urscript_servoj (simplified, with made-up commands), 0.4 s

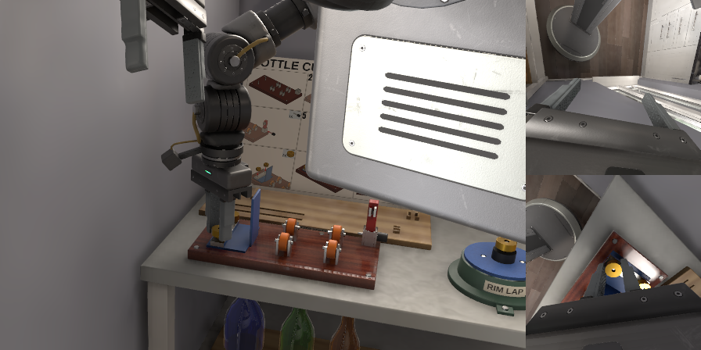R joints 80 21 -117 81 -58 -5 -105, 534 -207 908, 0 0 -100, 97 -26 0, 27. L joints 123 -13 -124 93 -70 59 -163, 393 46 1222, -42 34 -84, -19 88 44, 110. Torso joints 912. Camera -72 497 1358, 56 -75 -35, -79 -61 5
right: servoj([1.3907, 0.3738, -2.0407, 1.4128, -1.0173, -0.0840, -1.8284])
right: rq_move(192)
left: servoj([2.1490, -0.2244, -2.1613, 1.6153, -1.2137, 1.0296, -2.8367])
left: rq_move(0)
set_torso([0.912])

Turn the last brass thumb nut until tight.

right: servoj([1.3052, 0.4110, -1.8588, 1.3944, -1.1382, -0.1714, -0.9138])
right: rq_move(202)
left: servoj([2.1507, -0.2230, -2.1577, 1.6191, -1.2143, 1.0288, -2.8332])
